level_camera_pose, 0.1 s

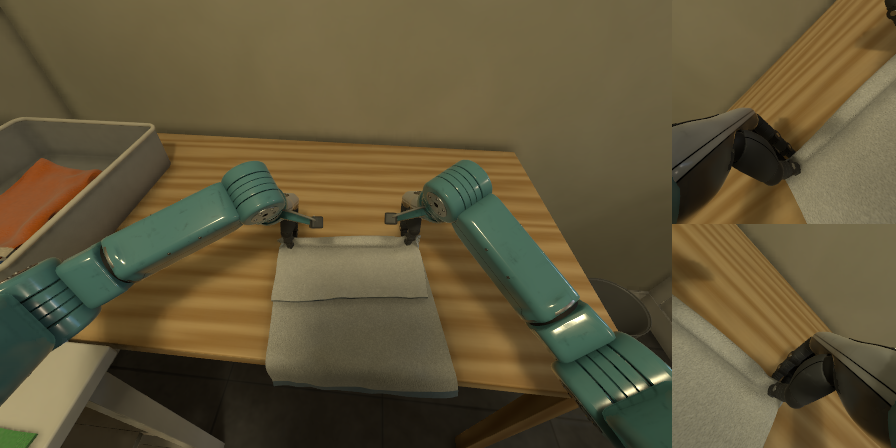R 151 460 416, 0 100 -3, 0 3 100, 3, tips 17 33 124, 22 52 125, 5 51 125. L -94 459 409, 0 100 -3, -4 -3 -100, 3, tips 16 -31 125, 22 -49 125, 2 -49 126. Base. Head 6 46. Camera 495, 0 72 70, 100 0 0
R538615354500600497500503600003t500500500i500500500m500500500 L476615352500600497496497400003t500500500i500500500m500500500 B500500500 E500500

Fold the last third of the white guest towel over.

R539614354500600499501501600000t502529488i497481491m500491495 L477614353500600498494498400000t502467487i496520490m503509494
